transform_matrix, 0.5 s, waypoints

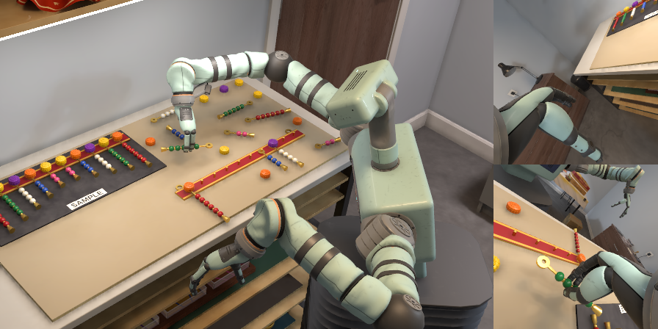R 589 -234 71, 0 0 -100, -21 98 0, 10, tips 12 27 105, 18 49 106, 3 51 105. L 476 373 182, 0 0 -100, -96 -29 0, 81, tips 13 10 103, 18 -89 104, 3 -90 105. Base. Camera 485 1325 1227, -3 -79 -61, -100 -3 9
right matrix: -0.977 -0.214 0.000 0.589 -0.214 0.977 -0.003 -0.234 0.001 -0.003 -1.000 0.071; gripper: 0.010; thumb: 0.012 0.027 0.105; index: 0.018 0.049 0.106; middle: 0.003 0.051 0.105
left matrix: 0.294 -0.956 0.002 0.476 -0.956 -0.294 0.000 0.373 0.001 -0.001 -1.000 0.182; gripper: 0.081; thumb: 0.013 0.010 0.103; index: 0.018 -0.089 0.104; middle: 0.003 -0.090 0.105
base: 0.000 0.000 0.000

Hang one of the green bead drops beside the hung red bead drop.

right matrix: -0.632 -0.775 -0.001 0.560 -0.775 0.632 -0.001 -0.192 0.002 0.000 -1.000 0.072; gripper: 0.000; thumb: 0.016 0.045 0.099; index: 0.017 0.036 0.101; middle: 0.003 0.046 0.102
left matrix: 0.293 -0.956 0.001 0.476 -0.956 -0.293 -0.001 0.374 0.001 -0.001 -1.000 0.181
